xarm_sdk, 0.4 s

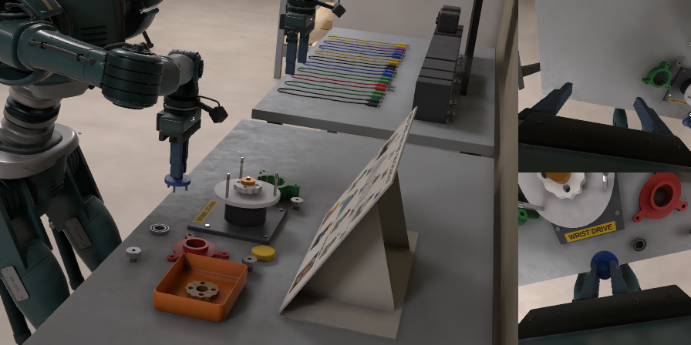R 311 -58 920, 0 0 -100, 1 -100 0, 19. L 440 352 1062, 0 0 -100, 0 -100 0, 110. Base. Camera 841 -1533 1540, -22 90 -37, 96 27 8
right.set_servo_cartesian([310.7, -57.7, 919.6, 179.9, 0.2, 0.4])
right.set_gripper_position(145)
left.set_servo_cartesian([440.2, 351.7, 1061.9, 180.0, 0.0, 0.1])
left.set_gripper_position(850)
base.move(0.0, 0.0, 0.0)

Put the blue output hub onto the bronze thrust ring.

right.set_servo_cartesian([342.5, -52.4, 999.4, 179.8, 0.4, 0.4])
right.set_gripper_position(82)
left.set_servo_cartesian([440.4, 351.6, 1061.9, 180.0, 0.0, 0.1])
base.move(-0.2, 0.0, 0.0)
